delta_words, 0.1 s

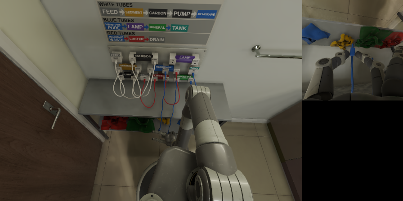R 136 1155 361, -16 78 60, -99 -11 -11, 16, tips 0 -21 176, 30 122 159, 0 17 179, -30 122 160. Base. Head 22 60. Camera 1771, 0 86 50, 100 0 0

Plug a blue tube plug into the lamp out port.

R right 0 tipaway 0 close 16t500505500i500503498m500494500r500503497 B500500500
